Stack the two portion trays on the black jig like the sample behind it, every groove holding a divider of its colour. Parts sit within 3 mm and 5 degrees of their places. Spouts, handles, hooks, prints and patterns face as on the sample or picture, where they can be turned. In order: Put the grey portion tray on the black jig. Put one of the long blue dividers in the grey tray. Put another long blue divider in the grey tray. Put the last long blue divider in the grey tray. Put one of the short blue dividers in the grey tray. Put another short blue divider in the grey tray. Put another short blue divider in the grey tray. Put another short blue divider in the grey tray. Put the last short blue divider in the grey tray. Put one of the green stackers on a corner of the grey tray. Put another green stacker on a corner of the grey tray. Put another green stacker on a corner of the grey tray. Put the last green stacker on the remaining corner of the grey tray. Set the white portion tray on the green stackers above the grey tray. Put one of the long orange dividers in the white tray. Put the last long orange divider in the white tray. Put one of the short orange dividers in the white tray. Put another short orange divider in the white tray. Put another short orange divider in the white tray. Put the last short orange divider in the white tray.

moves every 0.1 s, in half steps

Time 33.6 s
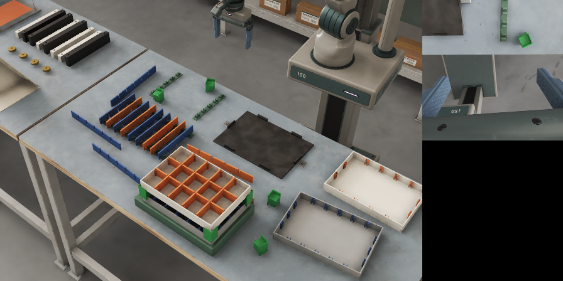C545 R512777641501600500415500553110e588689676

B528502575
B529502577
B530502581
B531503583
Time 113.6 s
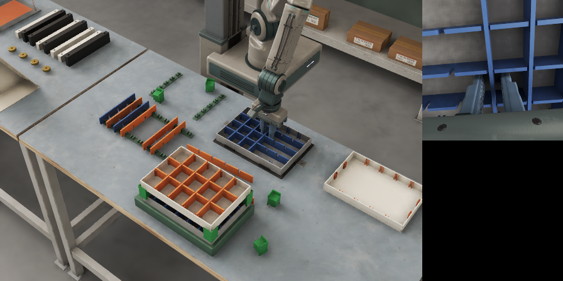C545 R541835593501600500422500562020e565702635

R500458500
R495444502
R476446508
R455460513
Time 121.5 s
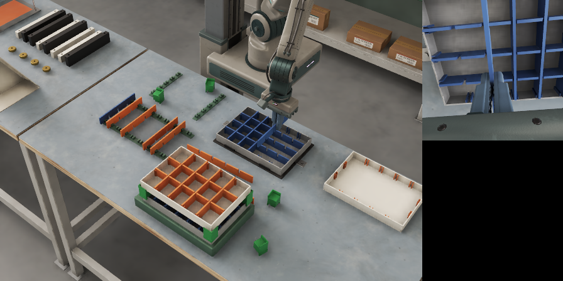C545 R547820588501600500422500562003e569698644

R508522497
R500512500
R500506500
hold
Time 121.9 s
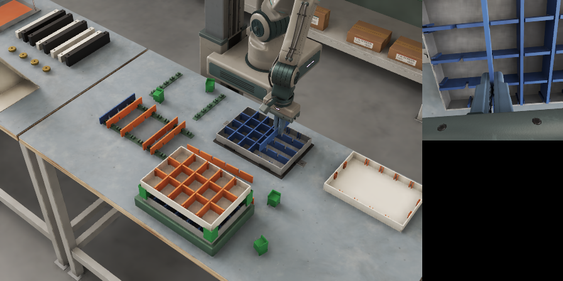C545 R549824587501600501422500562003e570700642

hold
hold
R500506500
R500512500
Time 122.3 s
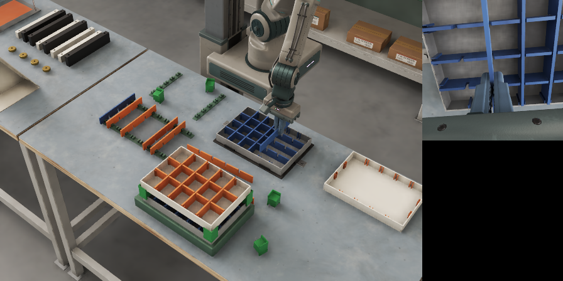C545 R549825587501600501422500562003e570700641

R500516500
R500516500
R500516500
R500516500
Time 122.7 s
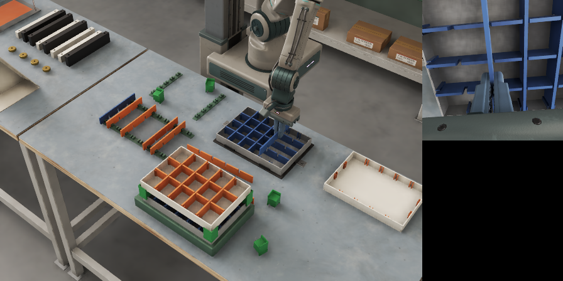C545 R549828587501600501422500562003e570702639

R500520500
R500522500
R500524500
R500522500
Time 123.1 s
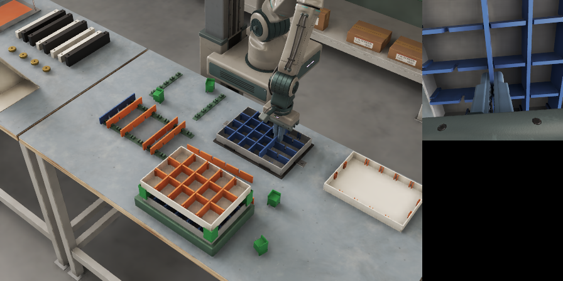C545 R549832587501600501422500562003e570704635

R500518500
R500514500
R500508500
hold
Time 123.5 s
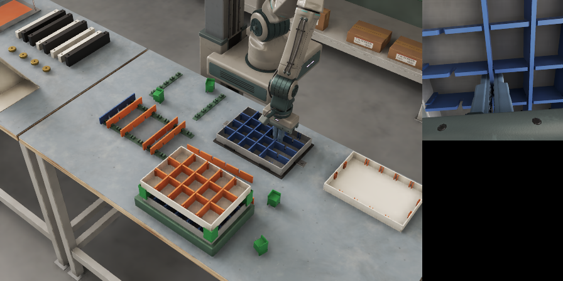C545 R549835587501600500422500562003e570705633

hold
hold
R500500500500500500517
hold
hold
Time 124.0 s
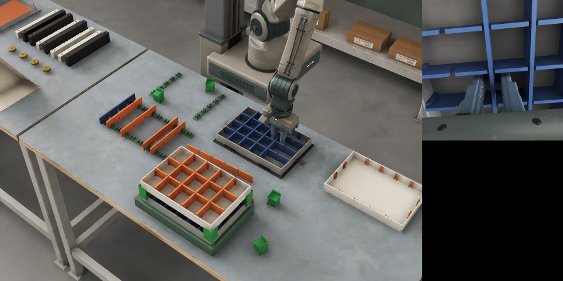C545 R549835587501600500422500562020e570705633

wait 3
R500490500
R500476500
R497456501
R494442503
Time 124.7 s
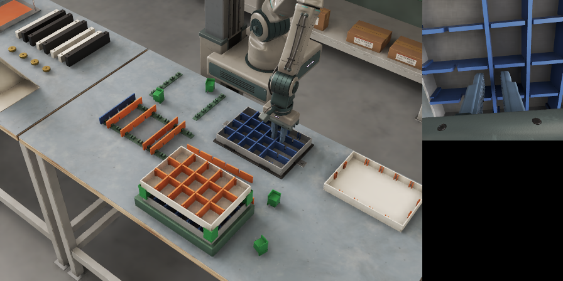C545 R549831587501600500422500562020e570703637

R476448508
R455462517
R428480526
R408492534
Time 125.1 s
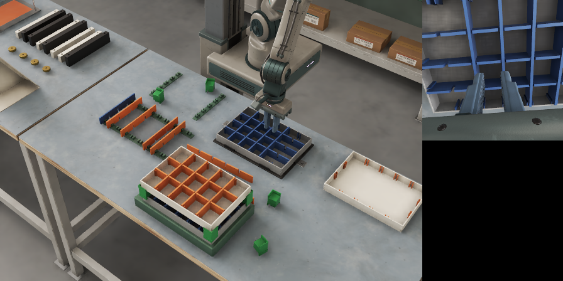C545 R540822590501600500422500562020e565698643

R398498537
R395500538
R394498540
R392498539
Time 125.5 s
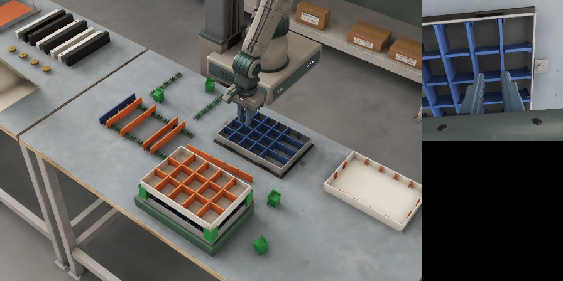C545 R518822597501600500422501562020e554697642

R392498539e455504486
R394498540
R394498540
R392498539
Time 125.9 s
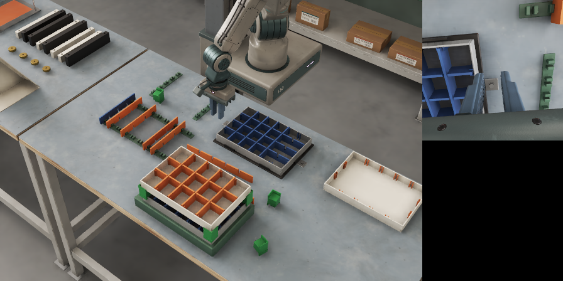C545 R496821605501600500422501562020e544698639

R392498539
R394498540
R394498540
R394498540
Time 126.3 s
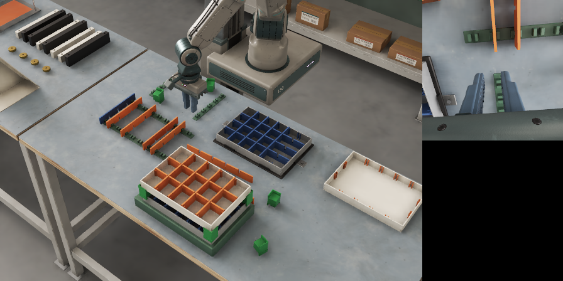C545 R476821611501600500422501562020e531701636

R393498537
R393498537
R394498540
R394498540
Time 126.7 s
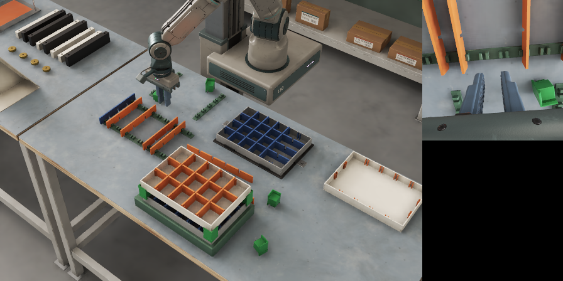C545 R451821620501600500422501562020e517706634

R395498538
R393496537e431540494
R395496538
R400500536
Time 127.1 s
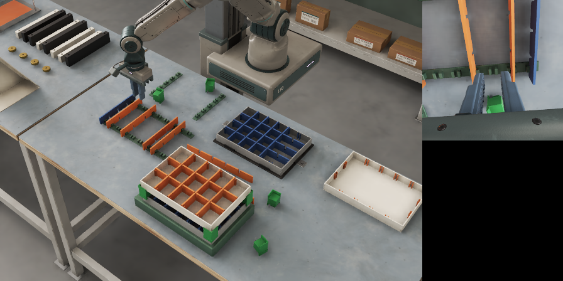C545 R429820627501600500422501562020e502714633

R419508530
R439516522
R465524511
R484528505
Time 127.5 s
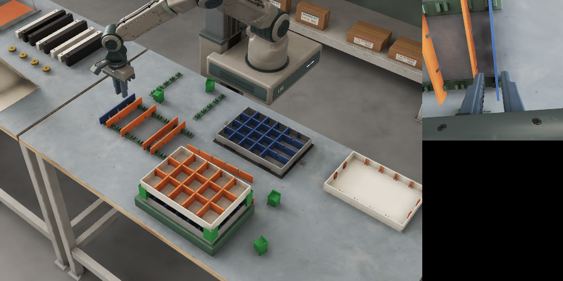C545 R416822632501600500422501562020e491721634

R495520502
R500510500
hold
hold
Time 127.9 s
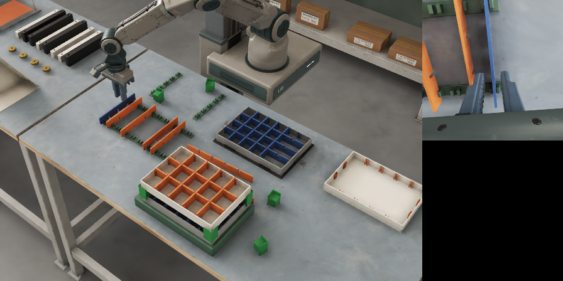C545 R415826632501600500422501562020e490723634

R500500500
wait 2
R500506500
R503512499
R503524499499500497500
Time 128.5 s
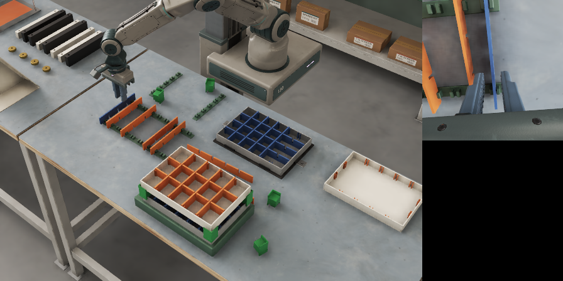C545 R415827632501600499422501562020e490723634

R503532499
R500536500
R500534500
R500526500
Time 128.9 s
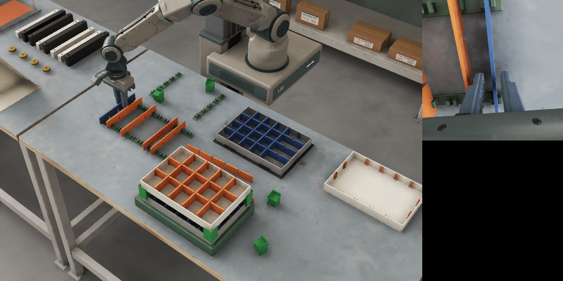C545 R415834632502600499422502562020e487727633

R500518500
R500508500
hold
hold
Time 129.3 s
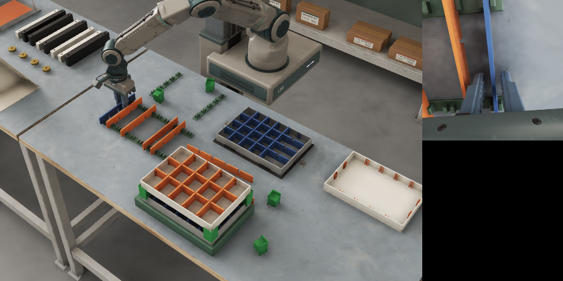C545 R415837632502600499422502562020e486728633

R500500500500500500480
hold
hold
hold
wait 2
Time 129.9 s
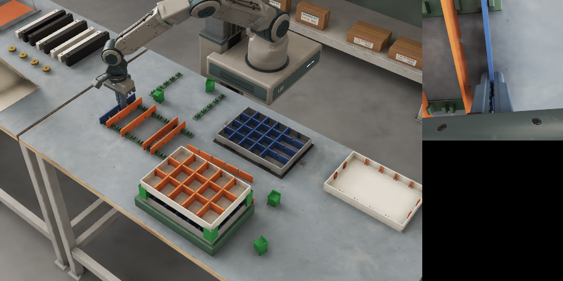C545 R415837632502600499422502562003e486728633

R501492498
R501484498
R503476499
R503468499
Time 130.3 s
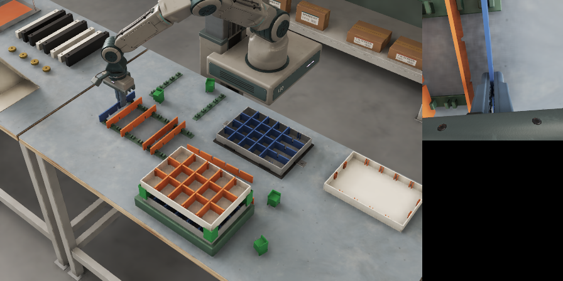C545 R415834632502600499422502562003e487726633

R505454498
R511444497
R530450491
R551466479
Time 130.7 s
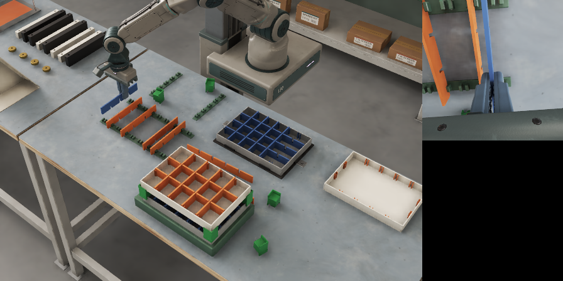C545 R419824631502600499422502562003e492720634

R576484470
R595494464500500500500e571460485
R603496461
R606496460
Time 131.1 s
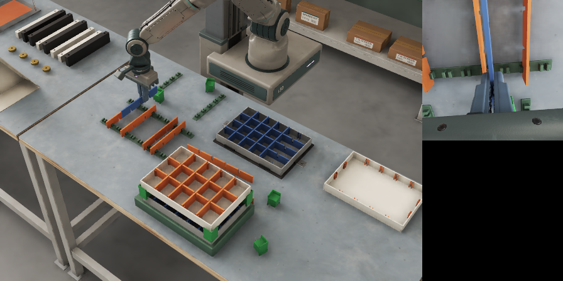C545 R439822623502600499422502562003e506712632

R604496459
R606496460
R604496459
R604498459500500500500
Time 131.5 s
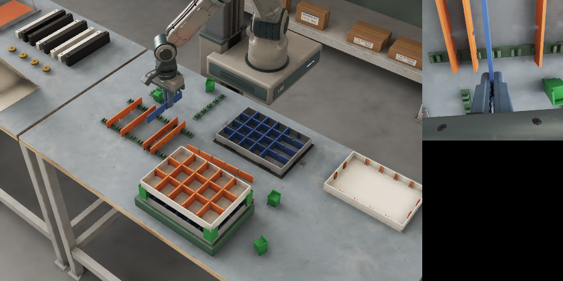C545 R461821615501600499422502562003e521704633

R604498459
R607496459
R605496458
R604496459
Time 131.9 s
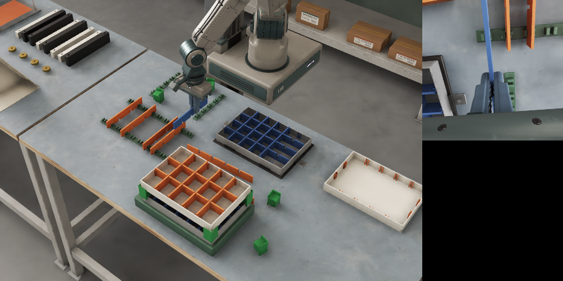C545 R483820607501600499422501562003e535699637

R604496459
R607496459
R605496458
R604496459e557496512
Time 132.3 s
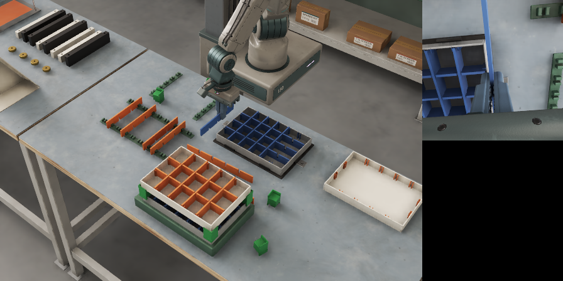C545 R505820599501600500422501562003e547697640

R604496459
R607496459
R605496458
R604496459500500500500
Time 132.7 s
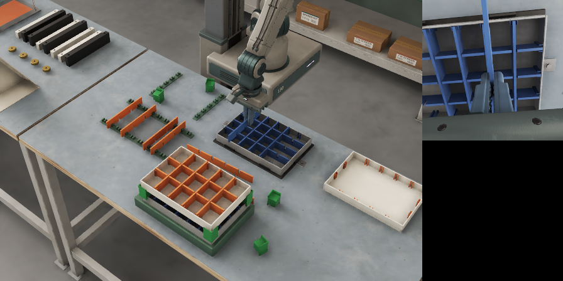C545 R524819592501600500422501562003e558697643

R604496459
R604496459
R599496461
R591500464
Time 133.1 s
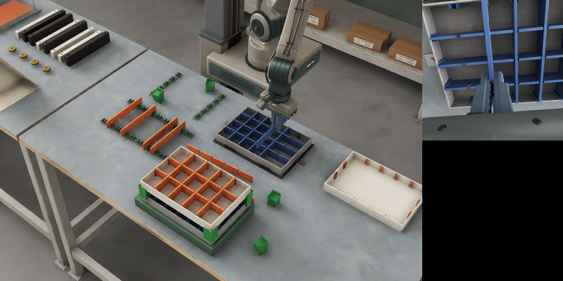C545 R548818584500600500422500562003e568698644

R571512471
R549524480
R522526491
R508522497
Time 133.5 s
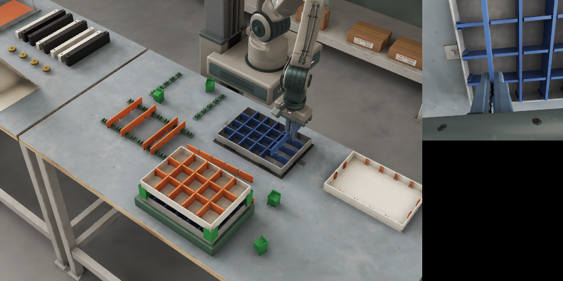C545 R557823580501600500422500562003e574702641

R500514500500500500500
R500508500
hold
hold
hold
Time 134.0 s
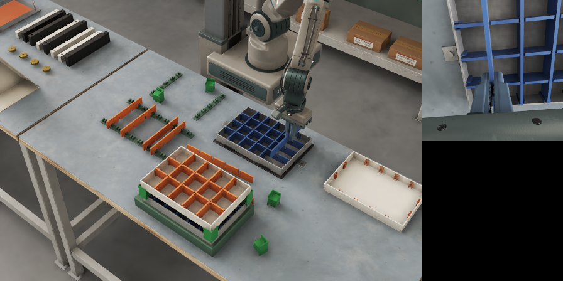C545 R557824580501600500422500562003e574702639

R500504500
R500510500
R499516502
R499516502
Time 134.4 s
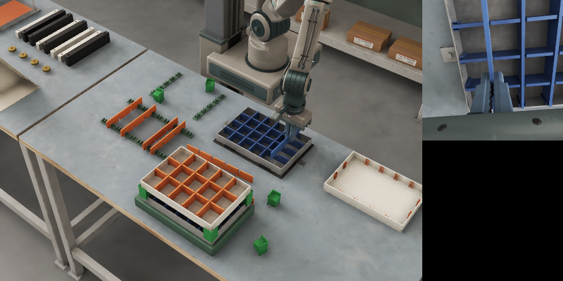C545 R557826580501600500422500562003e574703638

R498516499
R500516500
R500520500
R500522500
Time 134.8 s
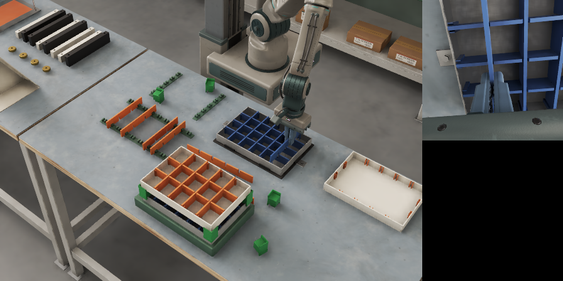C545 R557830580501600500422500562003e575705636

R500524500
R500522500
R500518500
R500514500
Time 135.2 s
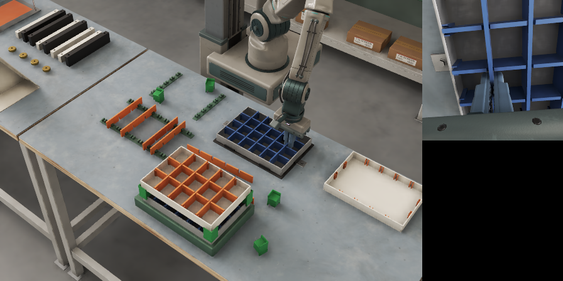C545 R557835580501600500422500562003e575707633

R500508500
hold
hold
R500500500500500500517
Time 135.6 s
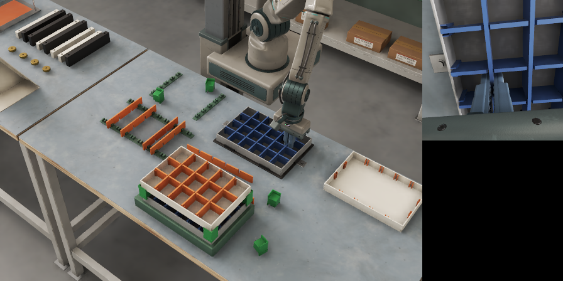C545 R557835580501600501422500562008e575708632

hold
hold
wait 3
R500490500
R500478500
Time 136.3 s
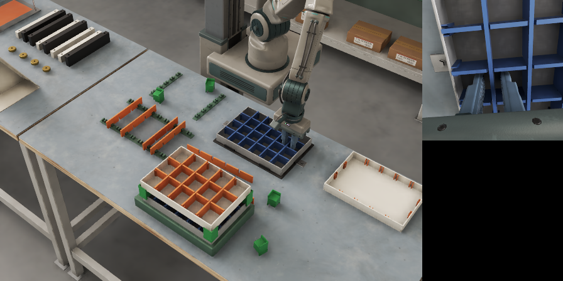C545 R557834580501600501422500562020e575707632

R498456499
R497442494500498500503
R492444476
R486458452500498500504
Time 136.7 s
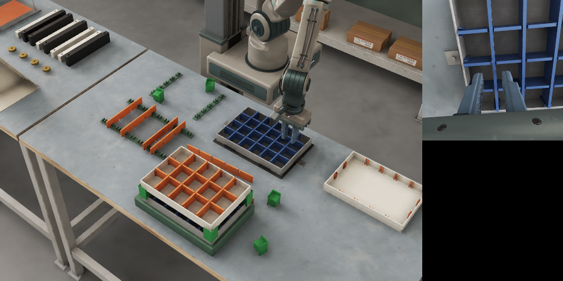C545 R556823577501600500421501562027e573703638

R478476425502498501500
R470486406502496501505
R467490395500496500500e496548433
R466490392498496499505e492552433
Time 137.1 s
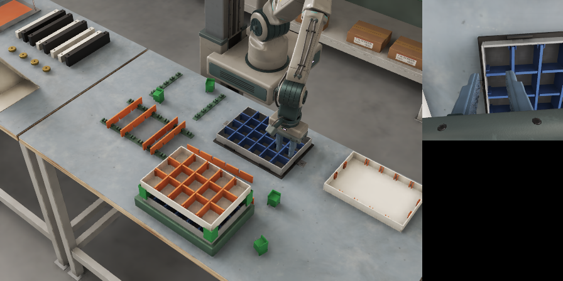C545 R550820557501600501420500560037e573710627

R467490393497496501500
R466490392499496502505
R467490393500494500500
R471492399
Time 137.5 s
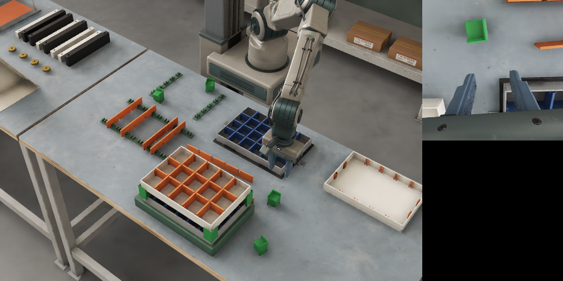C545 R545818538500600501418500557042e569722613

R475500417498496499500
R482510439
R490522463
R496526482497500501503
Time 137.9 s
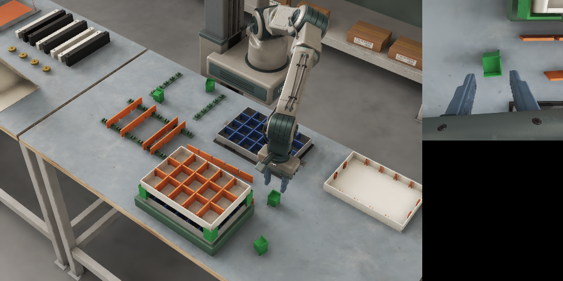C545 R541821524501600501417500556042e563733604

R498520495
R500510500
R500504500500500500500
hold
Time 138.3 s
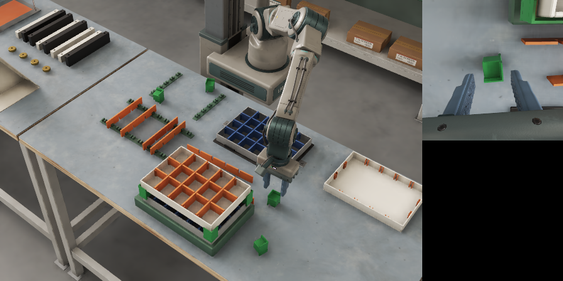C545 R541823524501600500417500556045e563735603

hold
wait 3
R499506502
R501514503
R501528503500498500500
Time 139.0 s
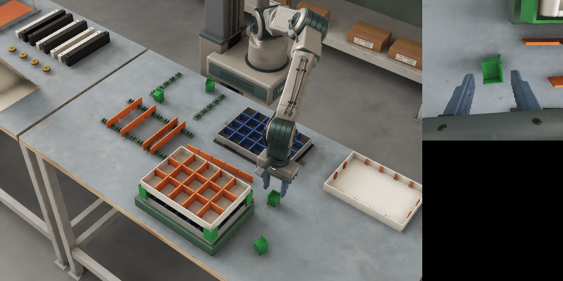C545 R541825524501600500417500556045e563735603

R502536501
R500540500
R500538500
R500530500
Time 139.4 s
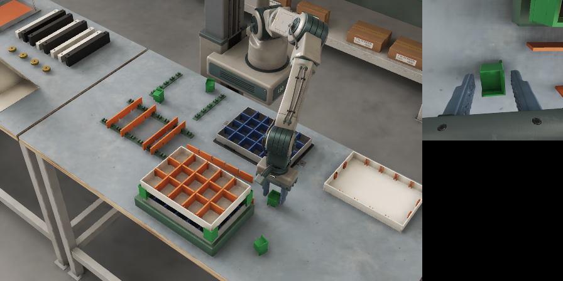C545 R541833524501600500417500555045e563738601

R500520500
R499510502
hold
R500500500
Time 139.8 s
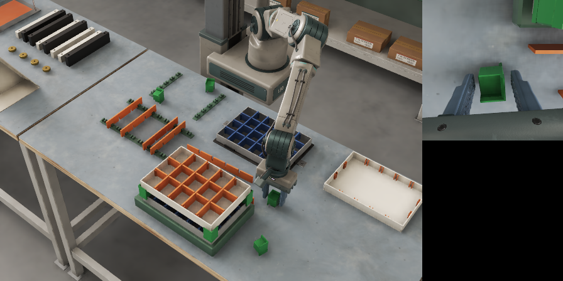C545 R541835524501600500417500555045e563739600

R500500500500500500460
R500500500500500500460
R500500500500500500460
R500500500500500500490
R500500500500500500490
R500500500500500500490
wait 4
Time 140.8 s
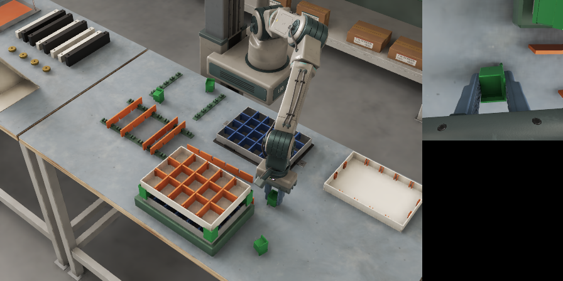C545 R541835524501600500417500555028e563740600

R500490500
R499478502
R497458505500496500500
R494450515500492500500
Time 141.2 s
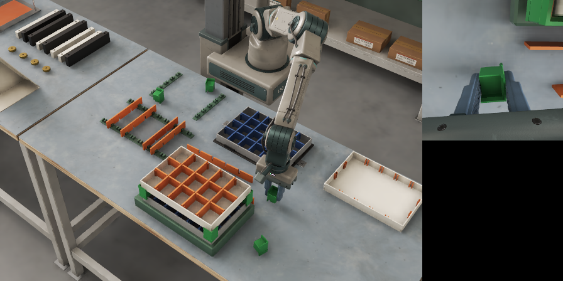C545 R540829525501600500415500553028e563737602

R484454530500482500500
R473470549502472501500
R467482559502464501500e491450531
R468490562501462498500e488452532
